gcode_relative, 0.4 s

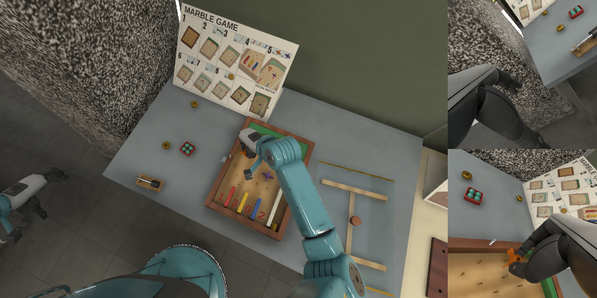R 471 -328 103, 0 1 -100, 94 35 0, 3, tips 15 33 124, 16 57 126, 6 45 63. L 371 241 127, 0 0 -100, -95 32 0, 96, tips 15 12 123, 21 -106 124, 4 -106 125. Base. Camera 183 -222 808, 39 -5 -92, -9 -100 1

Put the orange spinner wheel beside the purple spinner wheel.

T1 G91 G1 X2.2 Y-14.9 Z-29.5 A-0.4 B-0.2 C-4.8 S0.0
